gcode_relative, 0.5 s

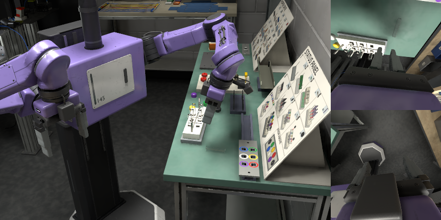R 361 -340 202, 0 0 -100, 0 -100 0, 94. L 477 96 110, -24 -11 -97, 45 -89 -1, 23. Camera 1029 -677 672, -60 63 -49, 74 67 -4

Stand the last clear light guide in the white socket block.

T2 G91 G1 X22.7 Y-5.8 Z-37.8 A4.1 B-8.1 C-1.0 S23.3
